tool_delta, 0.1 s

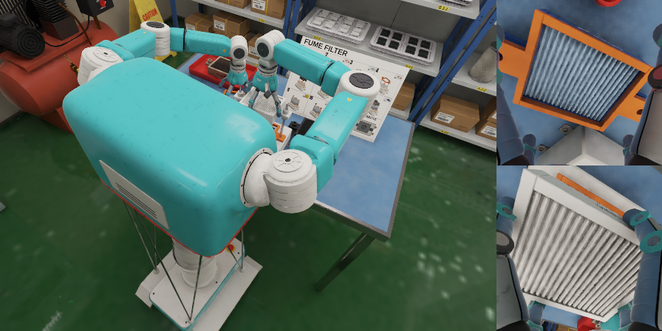R 92 646 773, 0 100 0, -71 0 70, 126, tips 0 -75 121, 61 0 125, 0 74 121, -62 0 125. L 1 779 979, 0 100 0, 52 0 86, 126, tips 0 84 116, 85 0 116, 0 -84 116, -85 0 116. Base. Camera 836, 5 79 61, 100 -6 0

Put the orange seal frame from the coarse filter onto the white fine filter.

R500500534500500500494t500515505i467503500m501478506r533502500 L500500519500500500500t500498501i500500500m500501501r501500501 B500500500
